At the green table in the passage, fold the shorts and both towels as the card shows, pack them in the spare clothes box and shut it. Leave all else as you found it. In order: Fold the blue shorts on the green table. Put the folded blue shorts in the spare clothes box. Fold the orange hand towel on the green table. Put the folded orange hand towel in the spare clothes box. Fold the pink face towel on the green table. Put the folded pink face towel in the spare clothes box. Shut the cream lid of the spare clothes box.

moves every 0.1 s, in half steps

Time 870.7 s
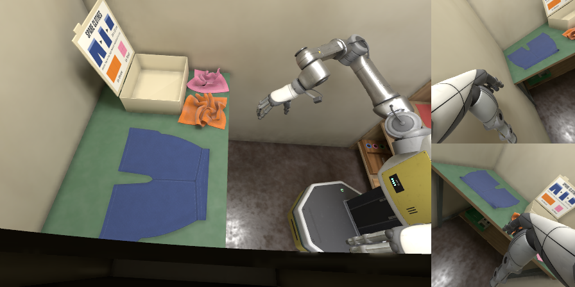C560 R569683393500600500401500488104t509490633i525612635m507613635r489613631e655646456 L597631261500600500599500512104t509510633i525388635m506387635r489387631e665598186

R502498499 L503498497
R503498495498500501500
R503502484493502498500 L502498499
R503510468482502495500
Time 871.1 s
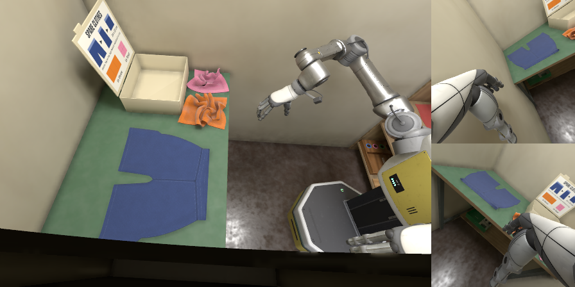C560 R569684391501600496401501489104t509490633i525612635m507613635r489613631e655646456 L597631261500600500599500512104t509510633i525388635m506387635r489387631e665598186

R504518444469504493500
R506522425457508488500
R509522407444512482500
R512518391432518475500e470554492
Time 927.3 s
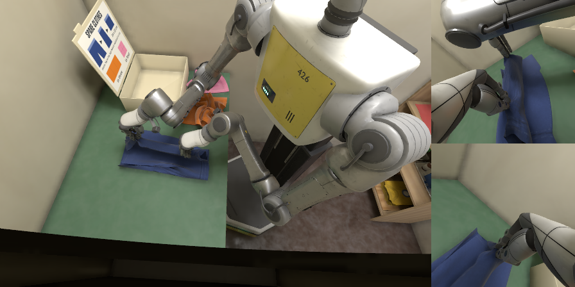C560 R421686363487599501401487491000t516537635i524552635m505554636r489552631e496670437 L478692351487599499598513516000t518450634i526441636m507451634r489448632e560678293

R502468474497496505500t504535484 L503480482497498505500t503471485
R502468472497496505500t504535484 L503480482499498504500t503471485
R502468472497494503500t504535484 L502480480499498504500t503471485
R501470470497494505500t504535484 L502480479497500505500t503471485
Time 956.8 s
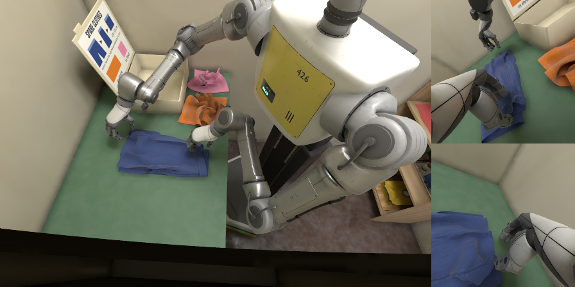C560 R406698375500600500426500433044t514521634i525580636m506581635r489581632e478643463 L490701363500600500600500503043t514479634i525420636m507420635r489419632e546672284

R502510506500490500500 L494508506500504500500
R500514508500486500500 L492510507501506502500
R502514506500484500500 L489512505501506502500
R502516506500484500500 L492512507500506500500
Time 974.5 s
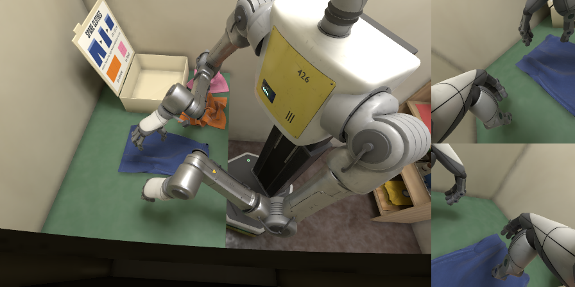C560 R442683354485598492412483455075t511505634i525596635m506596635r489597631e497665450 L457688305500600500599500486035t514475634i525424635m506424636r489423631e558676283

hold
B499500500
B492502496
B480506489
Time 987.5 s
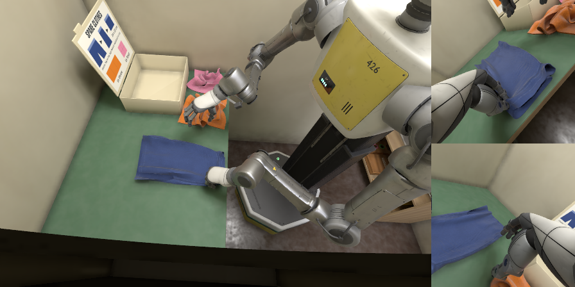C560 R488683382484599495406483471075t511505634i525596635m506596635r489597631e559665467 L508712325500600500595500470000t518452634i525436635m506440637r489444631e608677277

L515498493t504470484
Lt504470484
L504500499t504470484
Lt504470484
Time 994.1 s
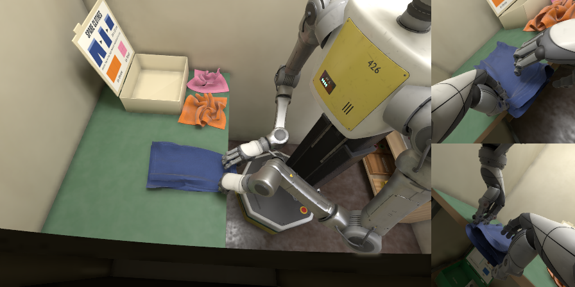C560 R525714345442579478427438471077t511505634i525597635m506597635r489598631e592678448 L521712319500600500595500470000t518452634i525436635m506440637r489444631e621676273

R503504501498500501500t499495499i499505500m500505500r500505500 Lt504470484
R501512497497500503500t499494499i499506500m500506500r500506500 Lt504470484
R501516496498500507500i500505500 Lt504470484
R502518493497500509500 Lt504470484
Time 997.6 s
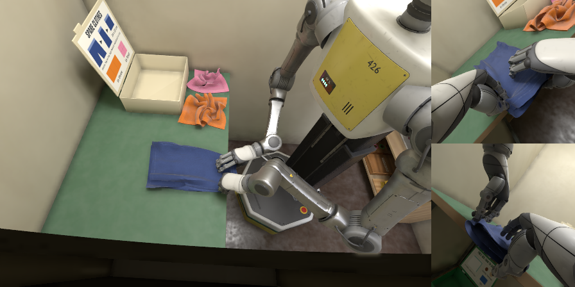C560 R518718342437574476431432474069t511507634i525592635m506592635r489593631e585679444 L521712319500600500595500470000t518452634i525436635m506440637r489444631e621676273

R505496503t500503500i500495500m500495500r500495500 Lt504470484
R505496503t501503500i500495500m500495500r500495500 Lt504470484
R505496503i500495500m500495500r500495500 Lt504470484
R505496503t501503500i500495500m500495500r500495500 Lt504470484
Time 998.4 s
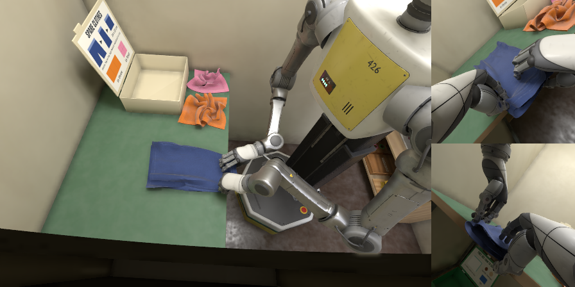C560 R520717343437574476431432474049t513515634i525580635m506580635r489580631e587678445 L521712319500600500595500470000t518452634i525436635m506440637r489444631e621676273

R505496503t501505500i500495500m500495500r500495500 Lt504470484
R506496505t501505500i500495500m500495500r500495500 Lt504470484
R506496505t501505500i500495500m500495500r500495500 Lt504470484
R505496503t501505500i500495500m500495500r500495500 Lt504470484
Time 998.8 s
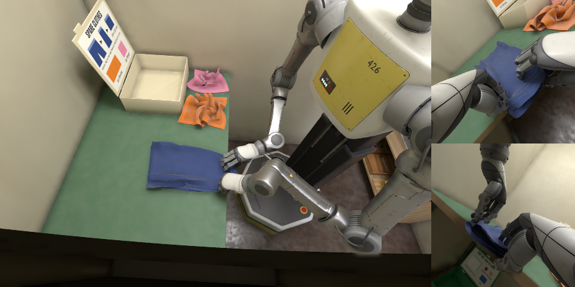C560 R521716344437574476431432474036t514521634i525573636m506573635r489574631e588678446 L521712319500600500595500470000t518452634i525436635m506440637r489444631e621676273

R505496503t501505500i500495500m500495500r500495500 Lt504470484
R507496502t501505500i500495500m500495500r500495500 Lt504470484
R507496502t501505500i500495500m500495500r500495500 Lt504470484
R505496503t501505500i500494500m500495500r500495500 Lt504470484
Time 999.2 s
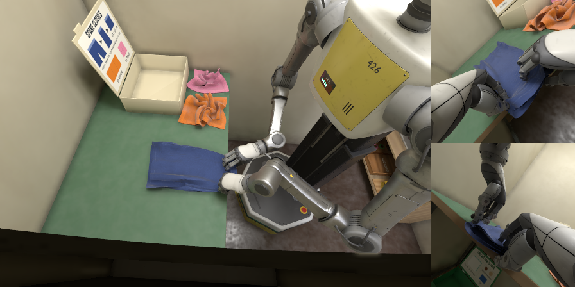C560 R522716344437574476431432474025t515526634i525567636m506567635r489568631e588678446 L521712319500600500595500470000t518452634i525436635m506440637r489444631e621676273

R505496503t501505500i500494500m500495500r500495500 Lt504470484
R505496503t501505500i500494500m501495500r500495500 Lt504470484
R505494503t501505500i500494500m501495500r500495500 Lt504470484
R505494503t501505500i500493500m500495500r500495500 Lt504470484
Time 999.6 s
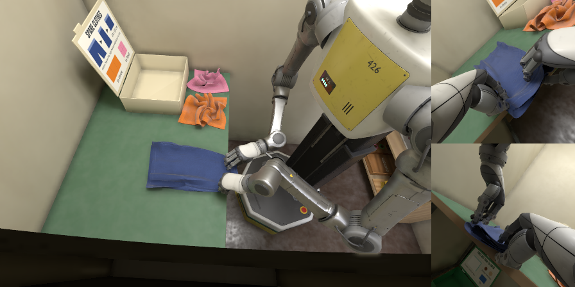C560 R522715344437574476431432474013t515532634i525561636m507561636r489562631e589678447 L521712319500600500595500470000t518452634i525436635m506440637r489444631e621676273

R505496503t501505500i500493499m500494499r500495500 Lt504470484
R505498503t501505500i499492499m500494500r500495500 Lt504470484
R505498503t501506500i499493498m500494500r500495500 Lt504470484
Rt501506500m500494500r500494500 Lt504470484
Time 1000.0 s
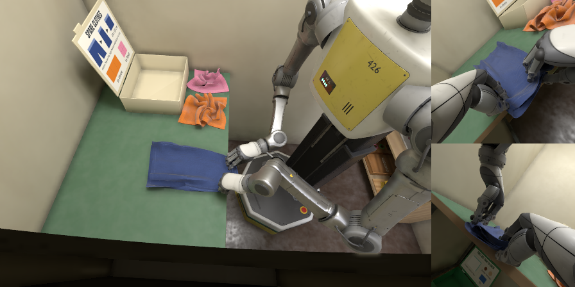C560 R523714345437573476431432474004t516536635i526556636m507556636r489556632e590678447 L521712319500600500595500470000t518452634i525436635m506440637r489444631e621676273

R503498501t501507500 Lt504470484
Rt501510497i498494498m499495497 Lt504470484
Rt503523492i496487495m499491495 Lt504470484
Rt504534485i494480491m498487493 Lt504470484
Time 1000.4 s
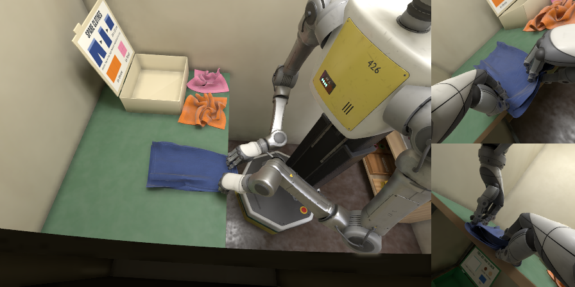C560 R523714345437573476431432474001t516538635i525556636m507555637r489552632e590678448 L521712319500600500595500470000t518452634i525436635m506440637r489444631e621676273

Rt505536484i494478490m499486493 Lt504470484
Rt504536484 Lt503473486i498515494m499511494r500499500
Rt504535484 Lt499494497i499499500m500495500r499484503
Rt504535484 Lt494530502i500474502m501472501r500463502
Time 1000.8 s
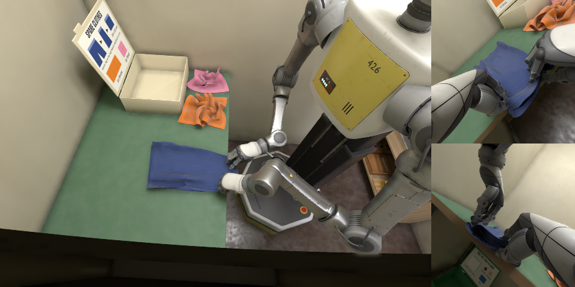C560 R523714345437573476431432474000t517539635i526554636m502554637r489550631e590678448 L521712319500600500595500470000t518451633i525434635m506438636r489436633e621676273

Rt504535484 Lt492547501i500462501m501459500r500460501
Rt504535484 Lt492548501i500465500m500465499
Rt504535484 Lt495530497i500481498m500482498r500487498
Rt504535484 Lt498512498m500491498r500491498
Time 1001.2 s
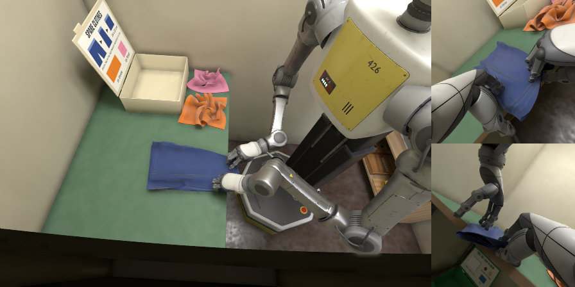C560 R523714345437573476431432474000t517539635i526554636m502554637r489550631e590678448 L521712319500600500595500470086t510500634i525396636m507399636r489401633e621676273

Rt504535484
Rt504535484
Rt504535484
Rt504535484
Rt504535484
Rt504535484 L500496500
Rt504535484 L502490499
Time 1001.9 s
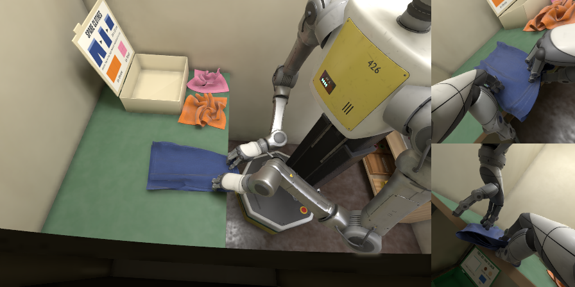C560 R523714345437573476431432474000t517539635i526554636m502554637r489550631e590678448 L521712319500600500595500470091t510503634i525396635m507395635r489395632e621676273

Rt504535484 L503482497501500502500
Rt504535484 L503476497502500506500
Rt504535484 L506474498502500508500
Rt504535484 L509474501504500511500
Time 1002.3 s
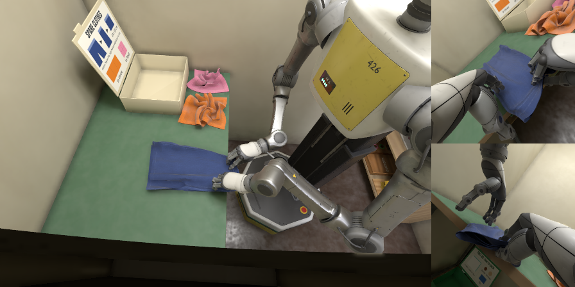C560 R523714345437573476431432474000t517539635i526554636m502554637r489550631e590678448 L521707319497600501595503470091t510503634i525396635m507395635r489395632e622676272

Rt504535484 L511476501504500513500
Rt504535484 L513486500504500513500
Rt504535484 L513494500505502515500
Rt504535484 L513498500505502517500
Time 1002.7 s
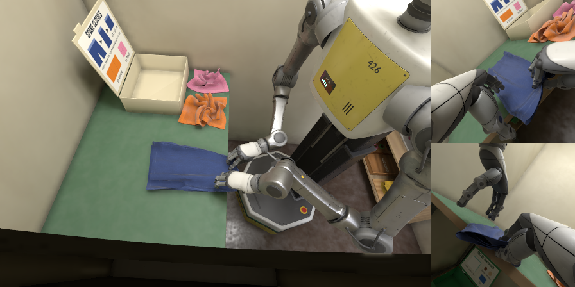C560 R523714345437573476431432474000t517539635i526554636m502554637r489550631e590678448 L523704319486599504594514469091t510503634i525395635m507395635r489395632e630675271

Rt504535484 L513502502507500517500
Rt504535484 L511504503507500517500
Rt504535484 L511506503505500517500
Rt504535484 L512510505505500517500
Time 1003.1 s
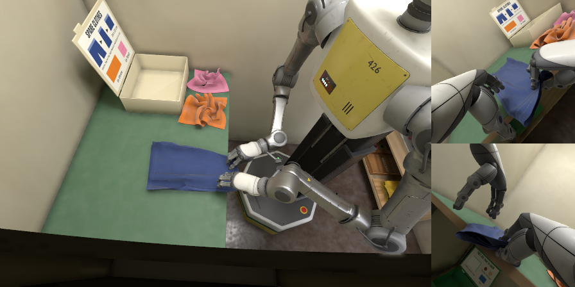C560 R523714345437573476431432474000t517539635i526554636m502554637r489550631e590678448 L525705319474596509591528470091t510503634i525395635m507395635r489395632e640675273

Rt504535484 L512512505505502517500
Rt504535484 L512514505505502515500
Rt504535484 L512516505504500513500
Rt504535484 L512518505504500513500
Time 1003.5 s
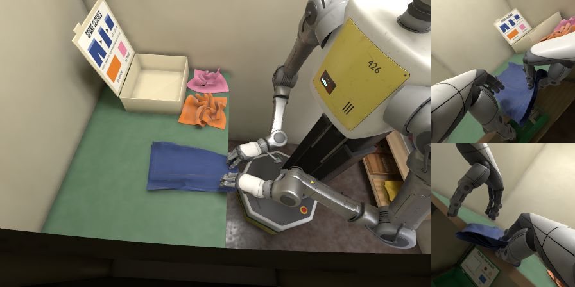C560 R523714345437573476431432473000t517539635i526554636m502554637r489550631e590678448 L526708320463592513587539471091t510503634i525395635m507395635r489395632e648674277

Rt504535484 L510514505504500511500
Rt504535484 L505508503
Rt504535484 L503502501
Rt504535484
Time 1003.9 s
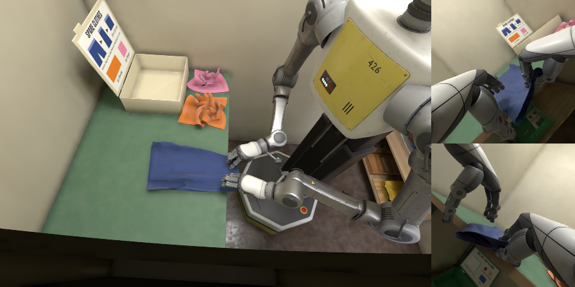C560 R523714345437573476431432474000t517539635i526554636m502553637r489550631e590678448 L527710321459590514585544471091t510503634i525395635m507395635r489395632e651674280

Rt504535484
Rt504535484 L501500502501500502500t500502500i500497500m500498500r500497500
Rt504535484 L501506504502500506500t499506500m500494501r500494500
Rt504535484 L502512506502502508500t499507499i499494499m500493500r500492500
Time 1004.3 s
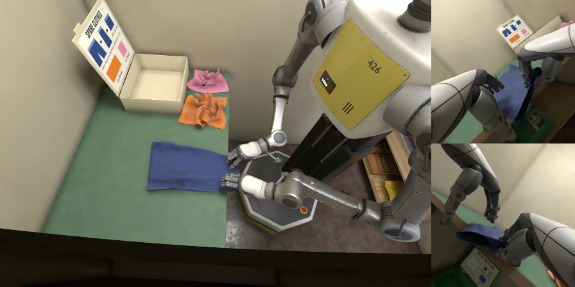C560 R523714345437573476431432474000t517539635i526554636m502553637r489550631e590678448 L527711321456589515584546471099t509507634i525392635m507391636r489391632e652674281

Rt504535484 L502514506503502510500i499495499
Rt504535484 L501516504504500511500i500497500
Rt504535484 L499516504504500513500i500498500m500499500
Rt504535484 L497516505504502513500
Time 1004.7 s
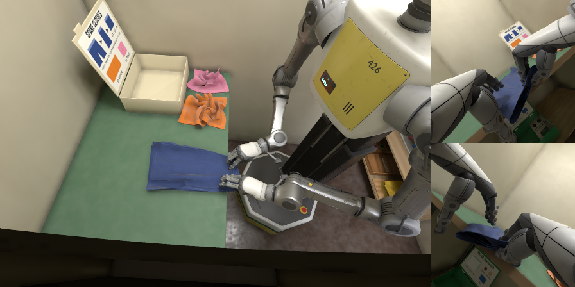C560 R523714345437573476431432474000t517539635i526554636m502553637r489550631e590678448 L527714322449584518579554472104t509510633i525388635m507388635r489387632e654674284

Rt504535484 L496516508504502513500
Rt504535484 L494516508505500511500
Rt504535484 L494512506505500509500
Rt504535484 L492510507502500506500
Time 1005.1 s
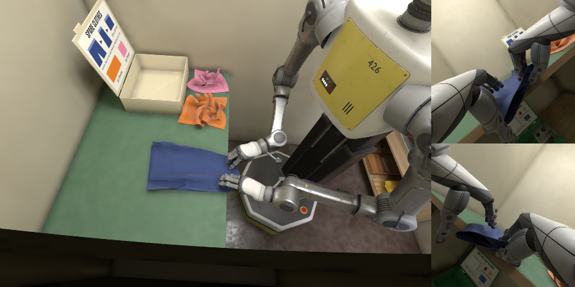C560 R523714345437573476431432474000t517539635i526554636m502553637r489550631e590678448 L525717324443579521575561473104t509510633i525388635m507387635r489387632e654675288

Rt504535484 L489510505
Rt504535484 L487508506
Rt504535484 L485506507
Rt504535484 L483506507
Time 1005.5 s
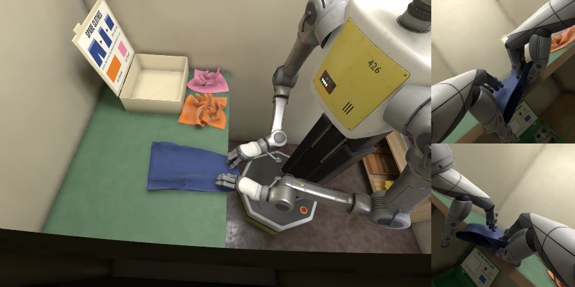C560 R523714345437573476431432474000t517539635i526554636m502553637r489550631e590678448 L522719325442579521574561473104t509510633i525388635m507387635r489387632e651676290

Rt504535484 L482504508
Rt504535484 L483502505
Rt504535484 L485502505
Rt504535484 L487500504
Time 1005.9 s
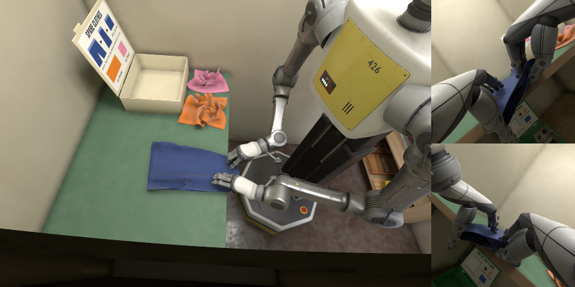C560 R523714345437573476431432474000t517539635i526554636m502553637r489550631e590678448 L517721326442579521574561473104t509510633i525388635m507387635r489387632e647678291

Rt504535484 L493498504
Rt504535484
Rt504535484
Rt504535484
Rt504535484 L502498499t501494501i500504501m500503500r500502500
